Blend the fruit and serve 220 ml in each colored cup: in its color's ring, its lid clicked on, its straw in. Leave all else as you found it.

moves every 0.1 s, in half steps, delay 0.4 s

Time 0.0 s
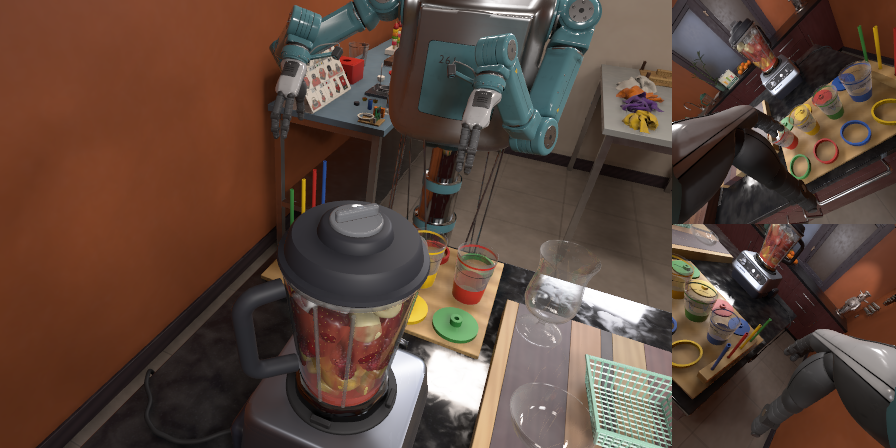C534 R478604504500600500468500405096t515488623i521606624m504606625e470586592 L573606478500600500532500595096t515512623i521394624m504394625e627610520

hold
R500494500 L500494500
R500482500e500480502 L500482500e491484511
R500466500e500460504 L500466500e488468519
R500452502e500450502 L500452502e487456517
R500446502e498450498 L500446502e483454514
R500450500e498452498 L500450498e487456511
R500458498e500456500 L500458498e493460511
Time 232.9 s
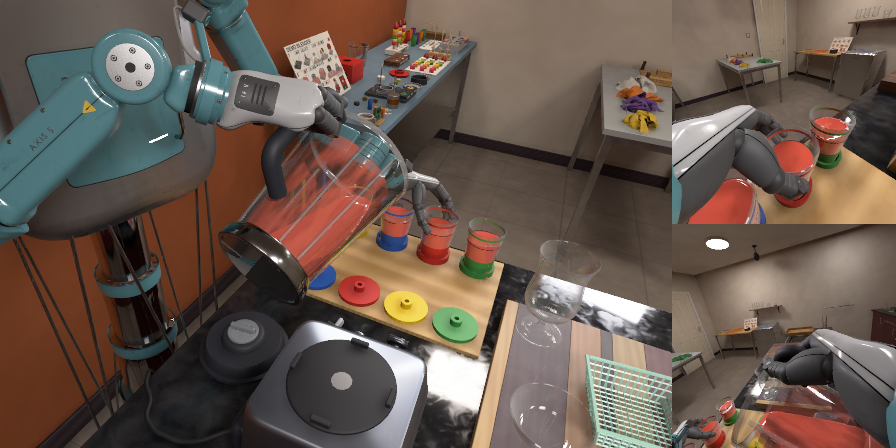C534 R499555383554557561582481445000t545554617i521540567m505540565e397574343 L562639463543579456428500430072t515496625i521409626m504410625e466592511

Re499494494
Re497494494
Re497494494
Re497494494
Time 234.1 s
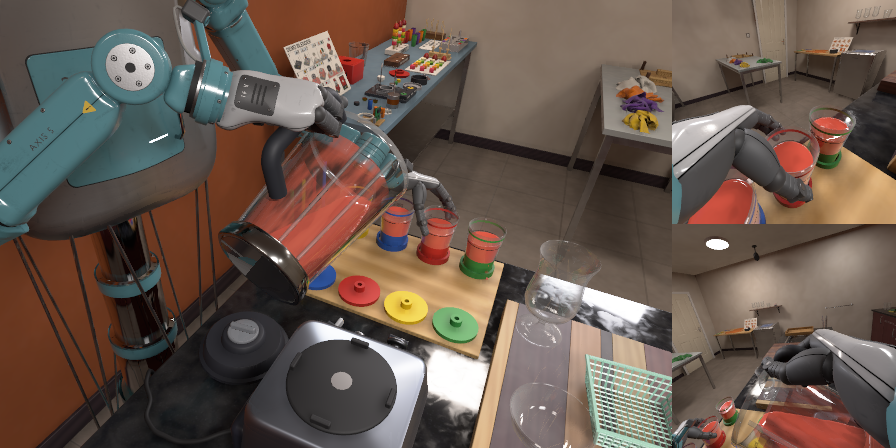C534 R499555383555556562581481445000t545554617i521540567m505540565e396575343 L561638463543579456428500430088t515505625i521402626m504402625e466591512

R507508461512516481500e474534526 L498394498
R507506461512516481500e479532530 L494418497502508498500
R507508463514516481500e483530534 L491444491506520495500
R507508465514516481500e487530537 L487466487510528495500
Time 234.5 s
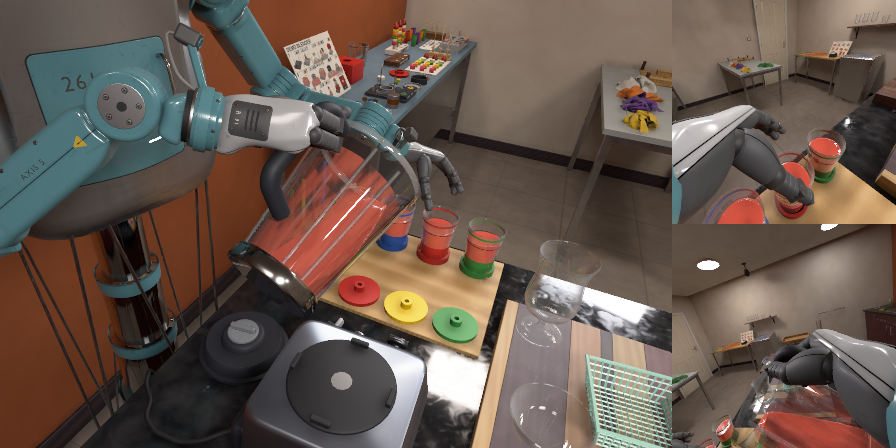C534 R501557377565544561574478437000t545554617i521540567m505540565e391580346 L562620463543579456428500430091t515506625i521400626m504401625e469588516

R507508463514514481500e492528541 L483482485510534495500
R505508463514514481500e494524545 L481488486509536493500
R503510466514514481500e496522545 L480490484509536493500
R499512466514514479500e496520545 L480490484511536493500
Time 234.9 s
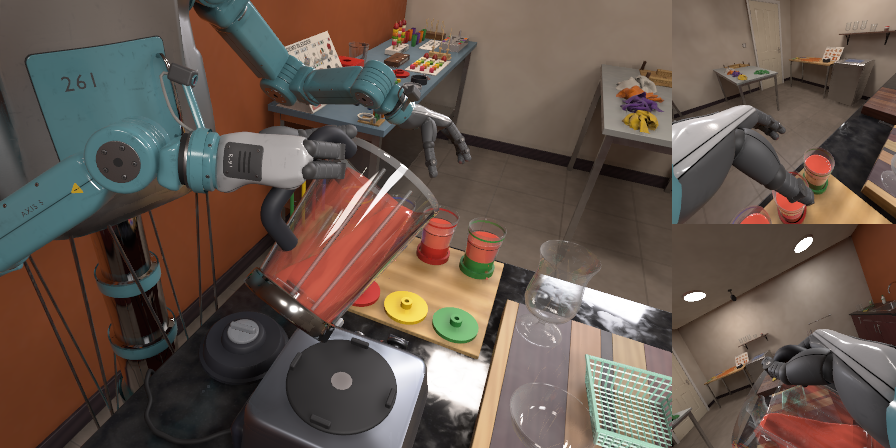C534 R503559367579523557561476425000t545554617i521540566m505540564e385589355 L560601461540579455422504438091t515506625i521400626m504401625e474581522

R495514466514512479500e496518543 L482488483511536493500
R491516469514512477500e495514537 L482488483509536493500
R487518469516510476500 L480490484510536495500
R484516473514508477500 L480488484512536495500
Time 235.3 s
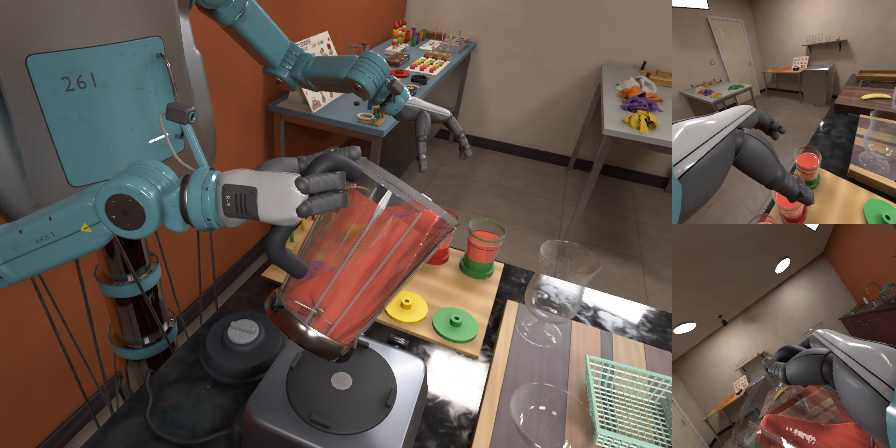C534 R504561359587504550549477416000t545553617i521540566m505540564e384594365 L556599458531582452409512461091t515506625i521400626m504401625e474575530

R480516476514506477500 L480488482511536493500
R478518478512506477500 L480488482509536493500
R476520478512504479500 L482488483509534493500
R472518480512502477500 L482488483512534495500
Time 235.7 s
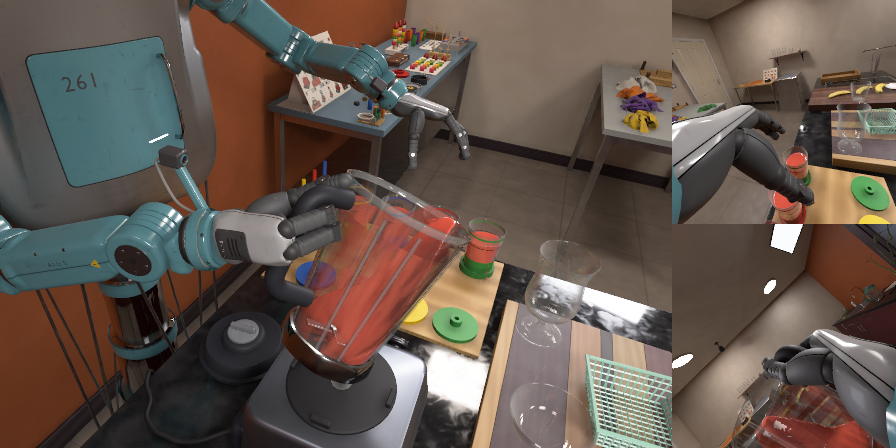C534 R502565351589483542539480410000t545553617i521540566m506540564e383596371 L552597454522584451402519488091t515506625i521400626m504401625e476566536

R470520481512502475500 L482490482512536495500
R466524483512502475500 L480488482509536493500
R464522483512500477500 L480488484509536493500
R469518487508500479500 L480488482510536495500
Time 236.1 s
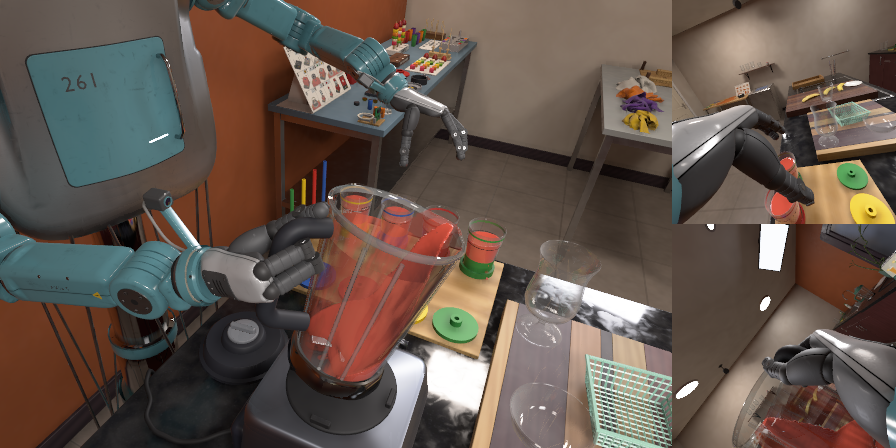C534 R498569346587468537533483407000t545553617i521540566m506540564e381597372 L548595451515587453403523512091t515506625i521400626m504401625e479558539

R477510492507500483500 L480488482512536495500
R490502497 L480490482511536493500
R498496500501500494500 L482490482511534493500
L480488482509534493500
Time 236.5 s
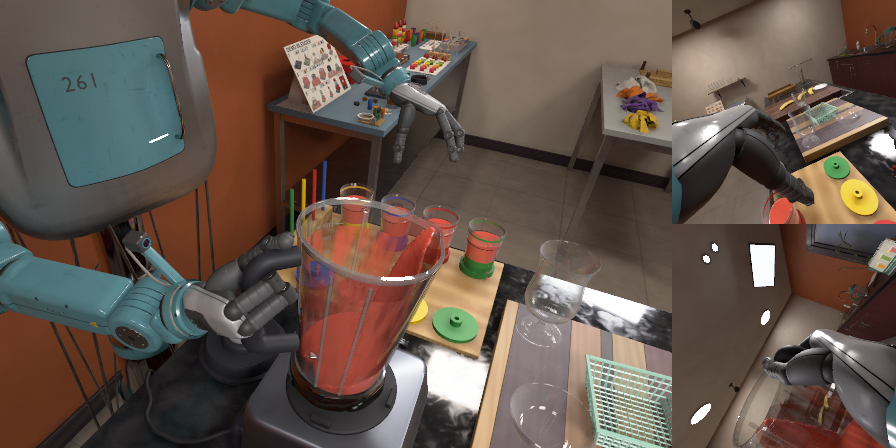C534 R490575342580449532529486405000t545553617i521540566m506540564e379598371 L543592446506591458413525542091t515506625i521400626m504401625e486543540

L480488482509536493500
L480488482511536493500
L480488482512536495500
L478488482512536495500
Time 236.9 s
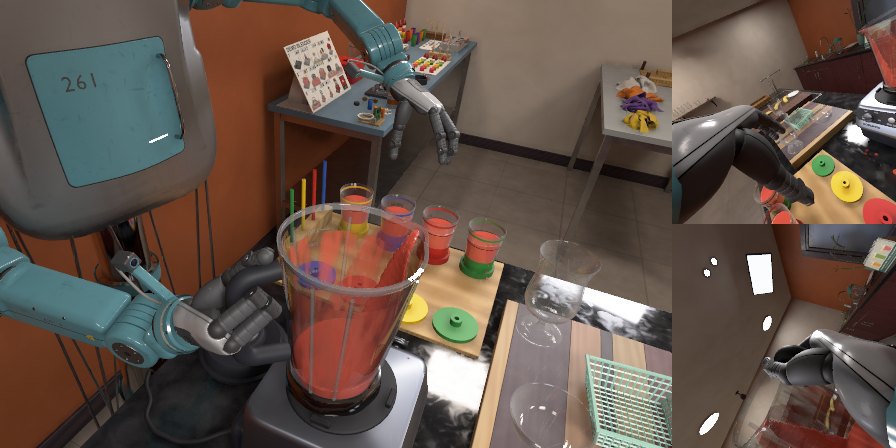C534 R488576340578445531529486405000t544553617i521540566m506540564e379598371 L539590443501593464426525563091t515506625i521400626m504401625e490535539

L480488482511536493500
L480490482511536493500
L478490482511536493500
L478490482509536493500
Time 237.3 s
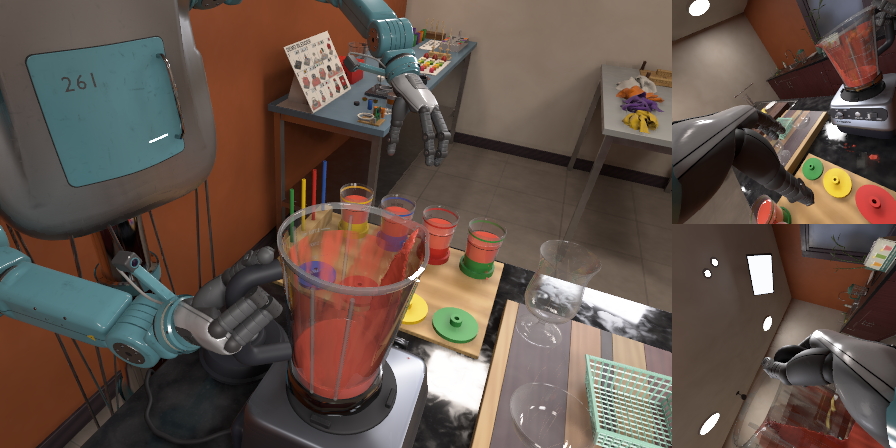C534 R488576341577445531528486405000t544553617i521540566m506540564e379598371 L535588439497596472447522582091t515506625i521400626m504401625e494529535

L478488482510536495500
L478488480512536495500
L478490480511536493500
L478490482511536493500
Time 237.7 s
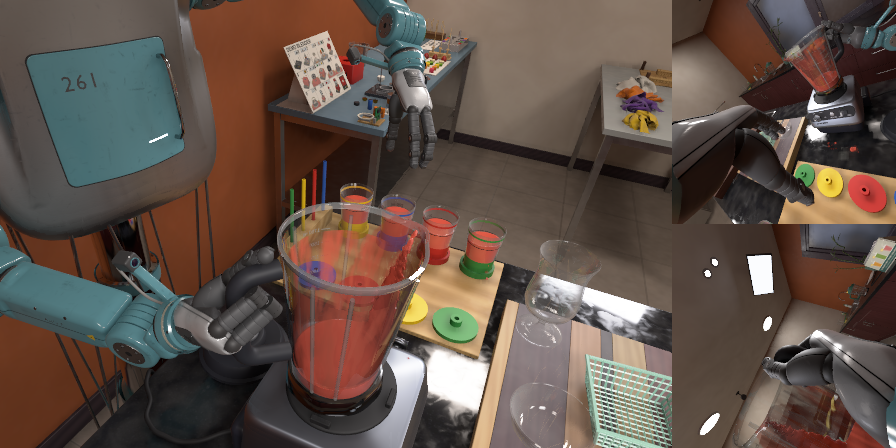C534 R488576341577445531528486405000t544553617i521540566m506540564e379598371 L530585434496598483475516596091t515506625i521400626m504401625e500520528

L478490482511536493500
L478490482510534495500
L483490485508530495500
L489494491506518497500
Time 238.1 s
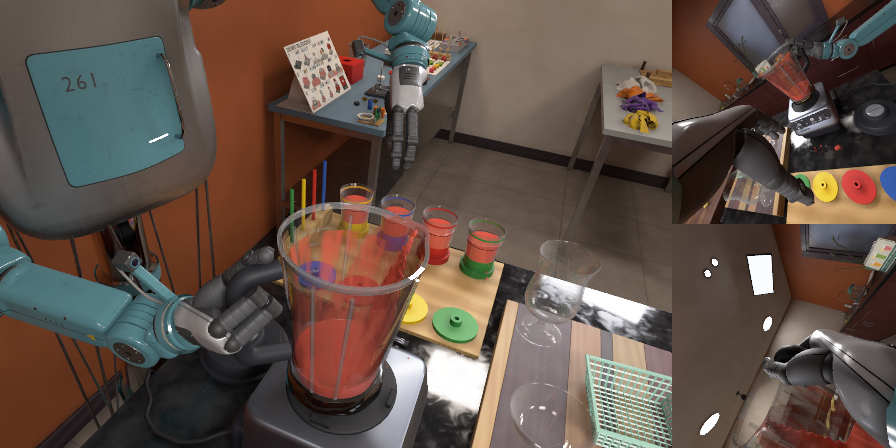C534 R488576341577445531528486405000t544553617i521540566m506540564e379598371 L526583430497600492503508600091t515506625i521400626m504401625e505515520

L496498498
hold
hold
hold
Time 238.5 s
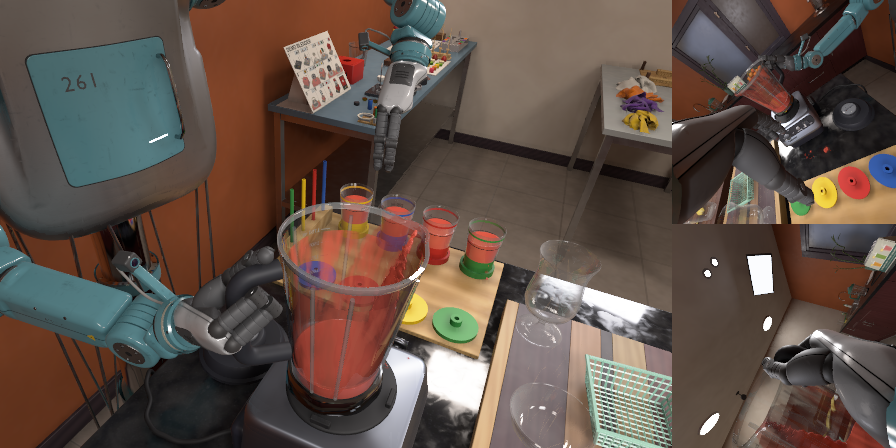C534 R488576341577445531528486405000t544553617i521540566m506540564e379598371 L522581427500600499525501597091t515506625i521400626m504401625e507512514

hold
hold
R502506500502500496500
R504516500501500494500
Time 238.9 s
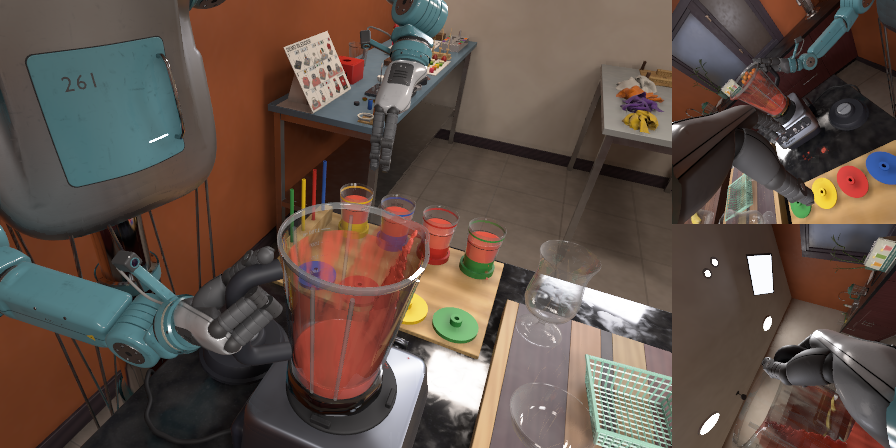C534 R488576341577445531528486405000t544553617i521540566m506540564e379598371 L522581427500600500527500596091t515506625i521400626m504401625e508511513

R504520502
R502516502502500496500
R500514502
R498516500
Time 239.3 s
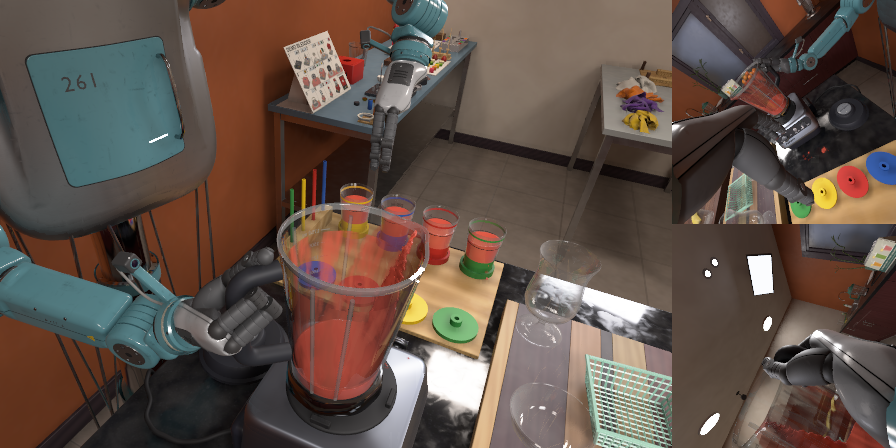C534 R488577340577445531528486405000t544553617i521540566m506540564e379598371 L522581427500600500527500596091t515506625i521400626m504401625e508511513

R500516498
hold
hold
hold
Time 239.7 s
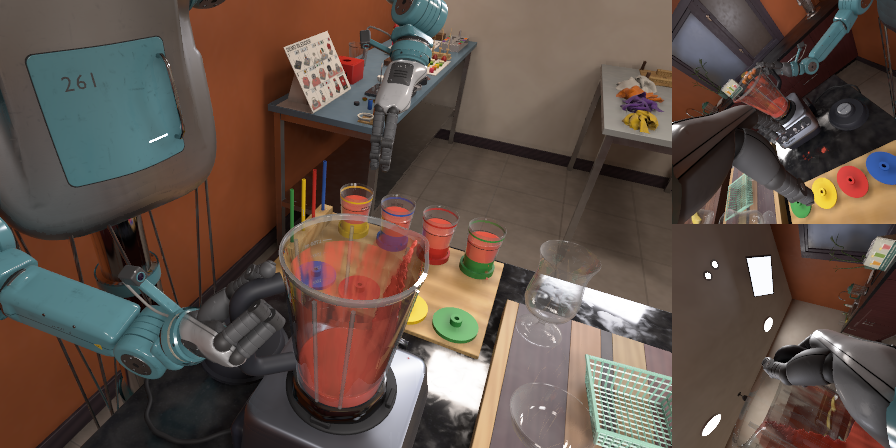C534 R488580341576443531528486405000t545553617i521540566m506540564e382597371 L522581427500600500527500596091t515506625i521400626m504401625e508511513

R500506498
R500496496
R500484498
R498484498498500498500
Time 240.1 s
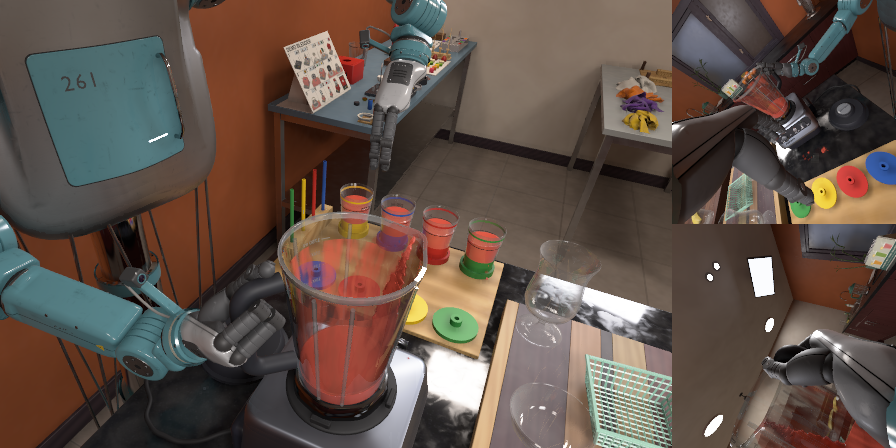C534 R488580341575442531528485405000t545553617i521540566m506540564e382597370 L522581427500600500527500596091t515506625i521400626m504401625e508511513

R496488498
hold
hold
hold
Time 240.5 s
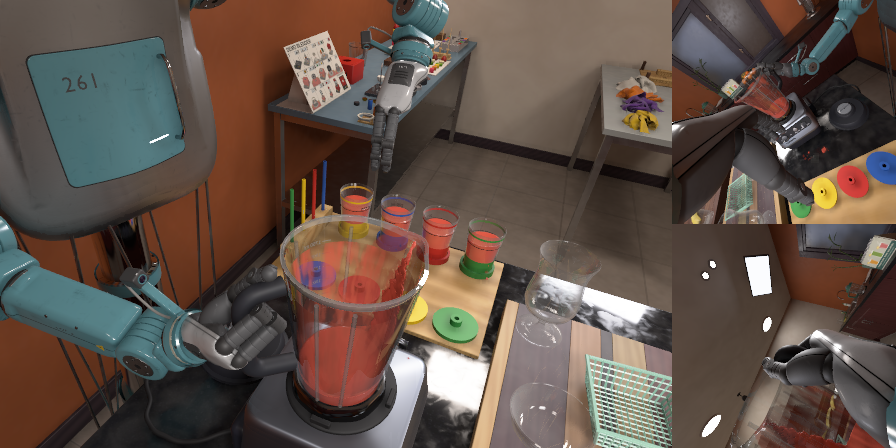C534 R489581340576443531529487405000t544553617i521540566m506540564e382597371 L522581427500600500527500596091t515506625i521400626m504401625e508511513

hold
R498484498
R498478498e499504510
R496480498e501502508
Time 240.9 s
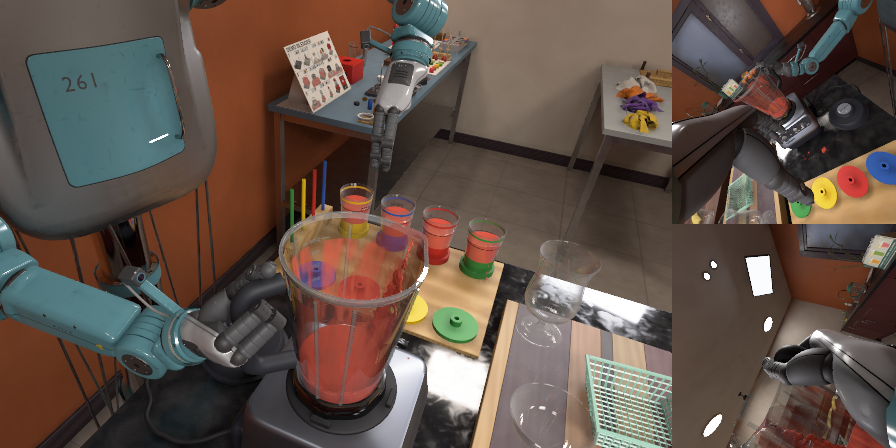C534 R489580340576443531529487405000t545553617i521540566m506540564e382597371 L522581427500600500527500596091t515506625i521400626m504401625e508511513

R498488500e502500500
R500490500502498496500
R500494500503500494500
R500494500501500494500
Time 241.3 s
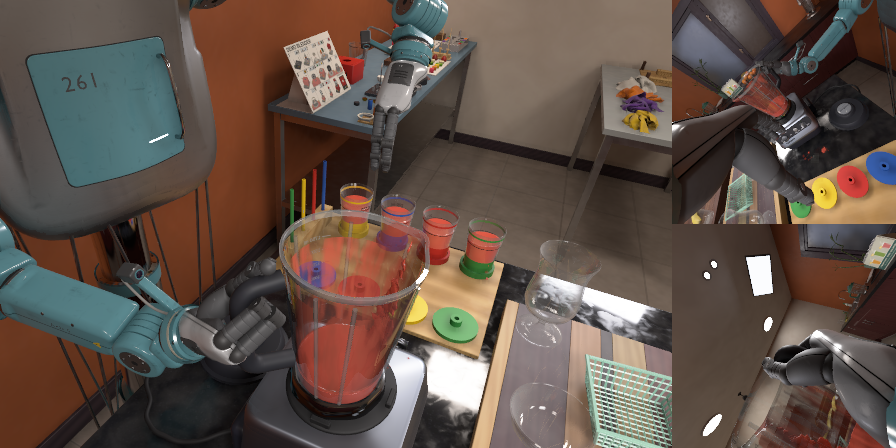C534 R488578340576443531529486405000t544553617i521540566m506540564e381597371 L522581427500600500527500596091t515506625i521400626m504401625e508511513

hold
R500494502502500496500
R500494502
hold
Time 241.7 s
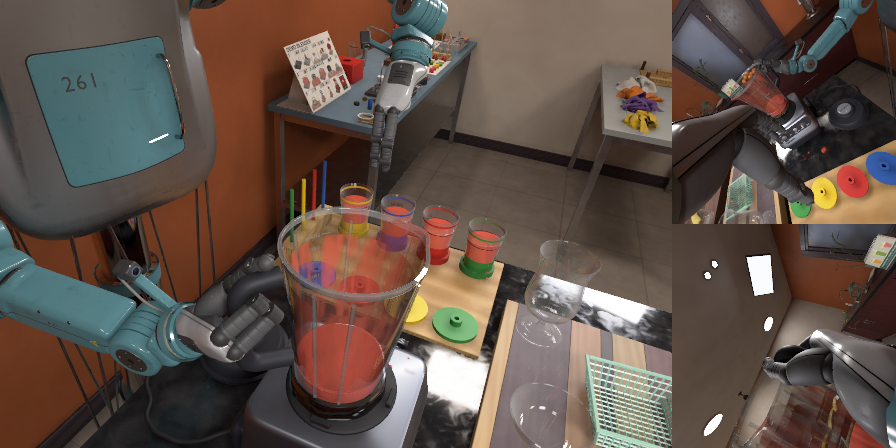C534 R488577340576443531529487405000t544553617i521540566m506540564e381597371 L522581427500600500527500596091t515506625i521400626m504401625e508511513

R498494502502500496500
R498496502501500494500
R498500504503500494500
R499506506505500491500
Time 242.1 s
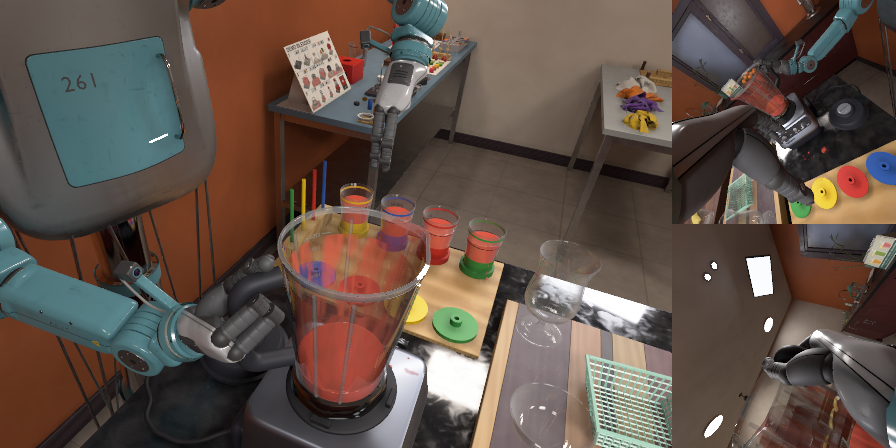C534 R488577340576442531529487405000t544553617i521540566m506540564e381597371 L522581427500600500527500596091t515506625i521400626m504401625e508511513

R499512506
R500512504
R500510502
R500510502
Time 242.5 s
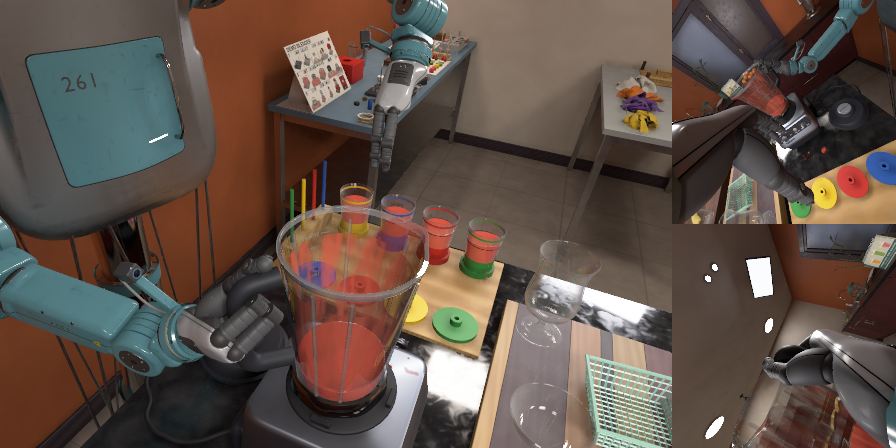C534 R488578340575441531529487405000t544553617i521540566m506540564e381597371 L522581427500600500527500596091t515506625i521400626m504401625e508511513

R500504502
hold
hold
hold
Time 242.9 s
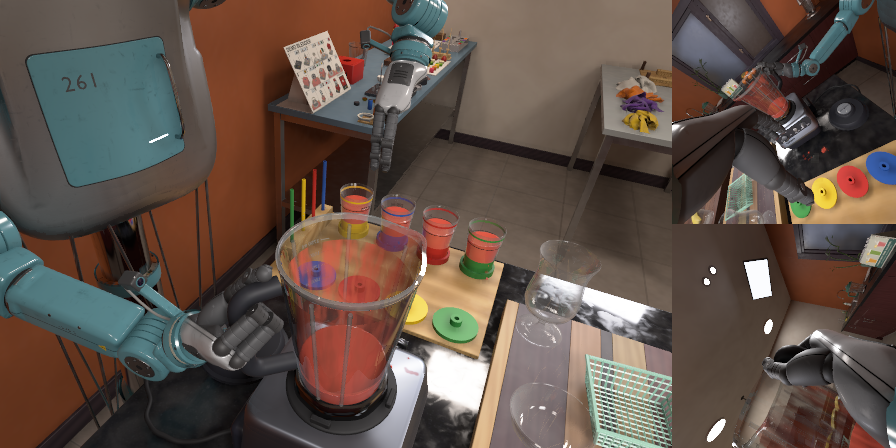C534 R488582340574439530528488405000t544553617i521540566m506540564e383597372 L522581427500600500527500596091t515506625i521400626m504401625e508511513

hold
hold
hold
L501498506
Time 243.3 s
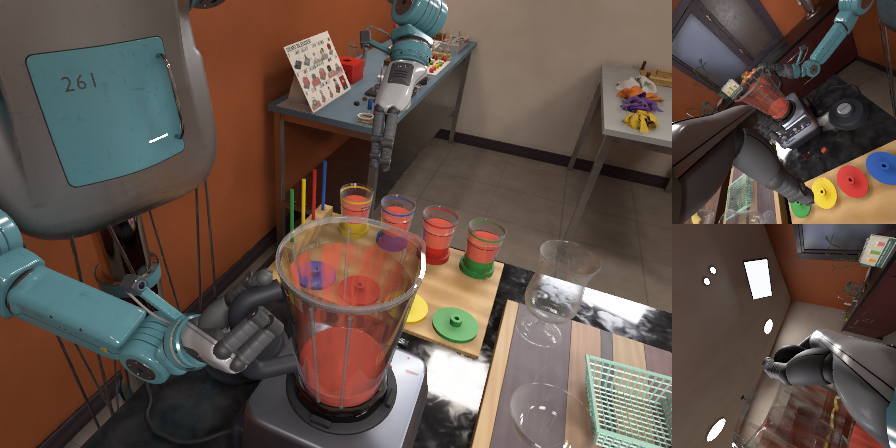C534 R488582340574440530528488405000t544553617i521540566m506540564e383597372 L522581427500600500527500596091t515506625i521400626m504401625e508511513

L505496514500498498500
L510496523502496498500e491494515
L515494531502496498500e489492517
L517494537502494498500
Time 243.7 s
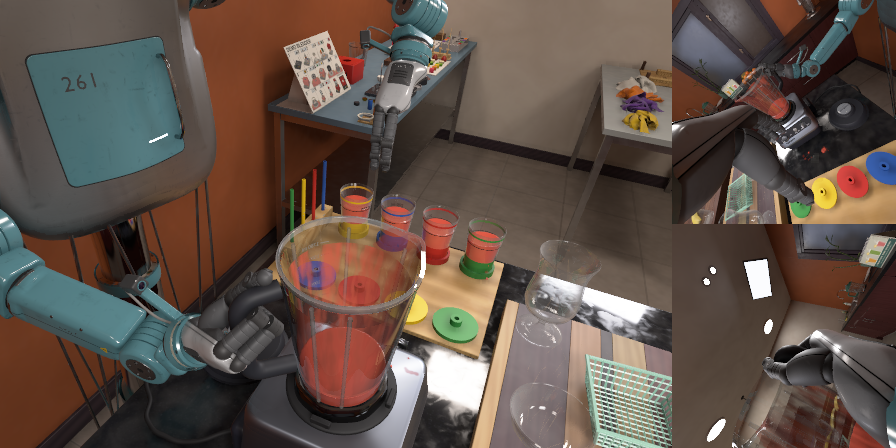C534 R488582340574439530528488405000t544553617i521540566m506540564e383597372 L522581427500600500527500596091t515506625i521400626m504401625e508511513

L516494545502492498500
L515494551502492500500e479510538
L513498553502494500500e477510538
L509500551502494502500e477520538
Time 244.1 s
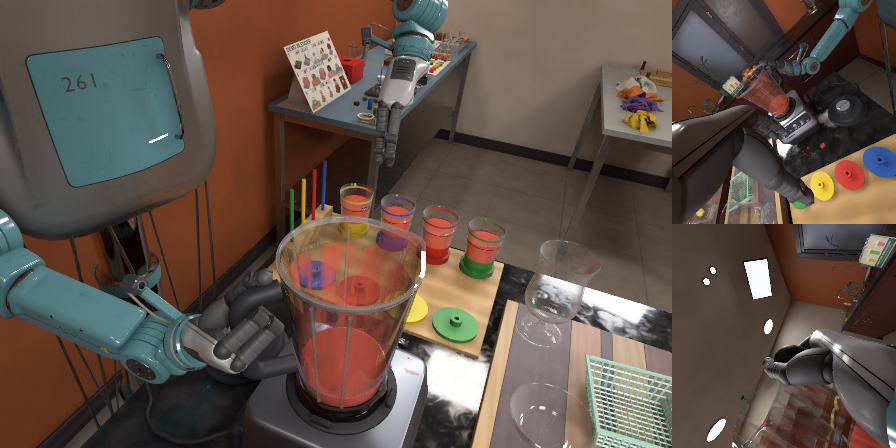C534 R488582340574439530528488405000t544553617i521540566m506540564e383597372 L524580431501600501525499597091t515506625i521400626m504401625e506511516

L502504550500494504500e477532538
L496508547500496504500e475538538
L489514537499498506500e479542530
L482518526497500508500e482554522
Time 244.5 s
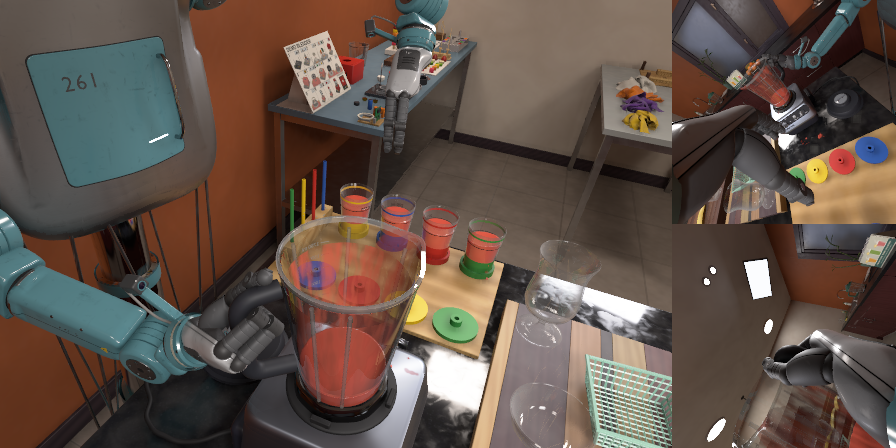C534 R488582340574439530528488405000t544553617i521540566m506540564e383597372 L528580443502600502519498598091t515506625i521400626m504401625e500515527

L475520512495504510500e483558518
Re504500502 L468522499495508510500e491562507
L465522485493514511500e498564496
L461518471493518509500
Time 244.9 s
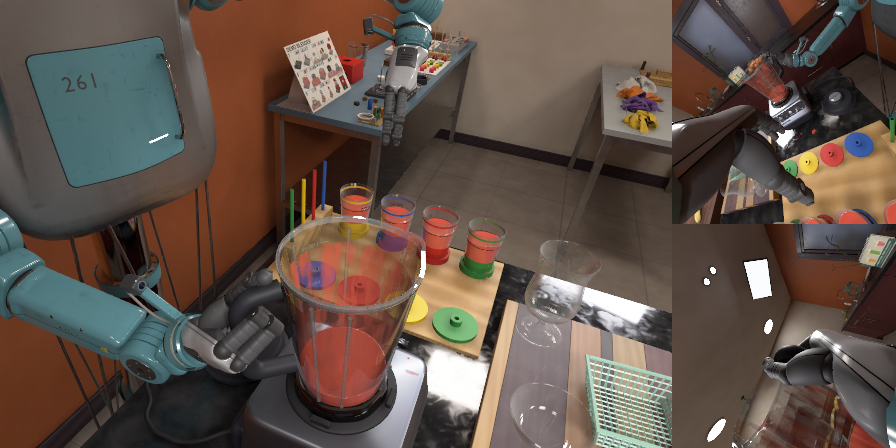C534 R488582341574439530528488405000t544553617i521540566m506540564e383597372 L527581452498600501516499599091t515506625i521400626m504401625e496522533

L456516462493522507500
L454510452493526507500e515562463
L453506444494528505500e520552454
L452500440494530501500e523546446
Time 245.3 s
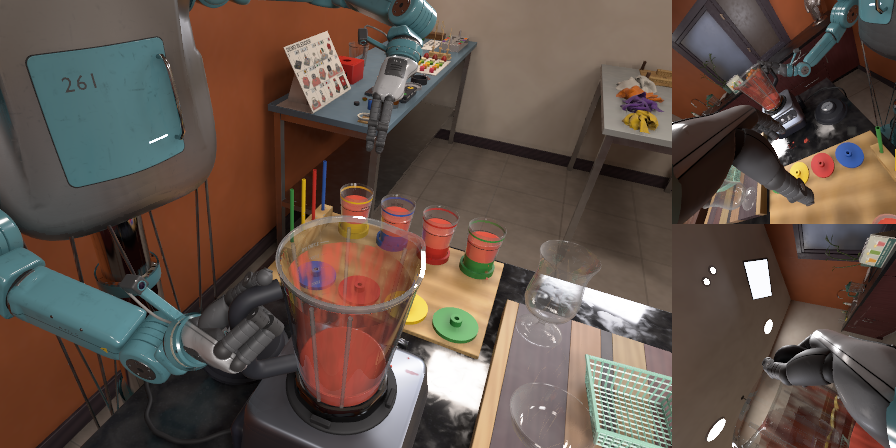C534 R488582341574439530528488405000t544553617i521540566m506540564e383597372 L520586451490599497522505597091t515506625i521400626m504401625e494535534

L454494440496532498500e525538442
L457490444496534496500e527528437
L459488447497532492500e527520437
L460486451499530490500e527510437
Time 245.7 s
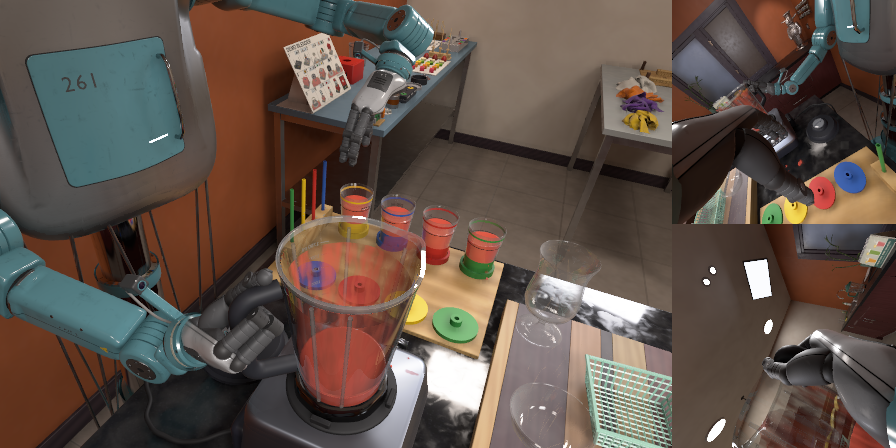C534 R488582341574439530528488405000t544553617i521540566m506540564e383597372 L511589441485599495539511591091t515506625i521400626m504401625e497549527

L464486457501530490500e525504442
L471486462501528490500e521498446
L475486470501524490500e518496452
L478486476501520490500e515494461
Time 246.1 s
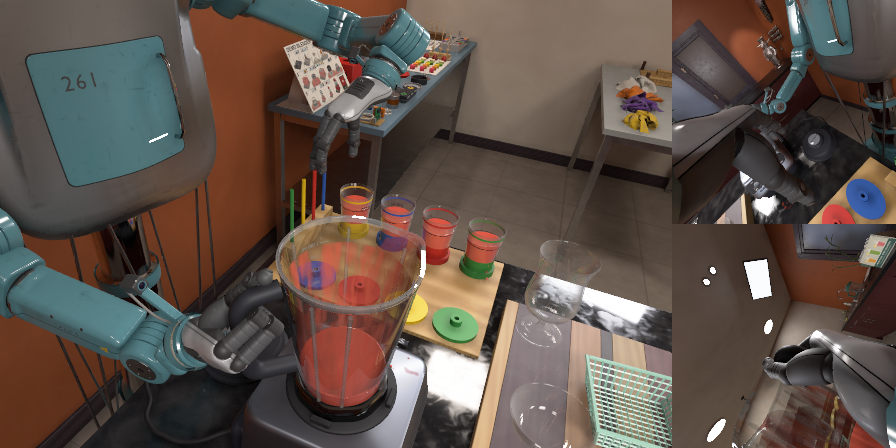C534 R488582341574439530528488405000t544553617i521540566m506540564e383597372 L501587429487599496561511579091t515506625i521400626m504401625e503555514

L482490482501516492500e511494467
L487492485501510494500e508494475
L491494491500506496500e505494486
L496496496500504498500
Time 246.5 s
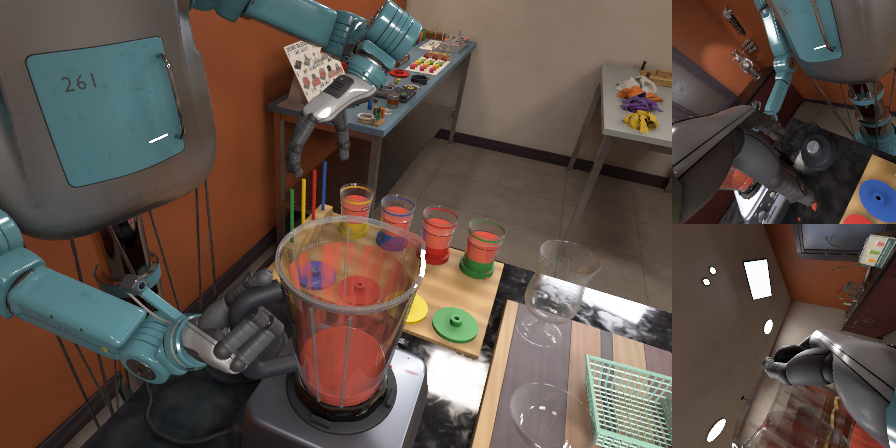C534 R488582340574439530528488405000t544553617i521540566m506540564e383597372 L495584421494600499576505564091t515506625i521400626m504401625e508555502

hold
hold
hold
hold
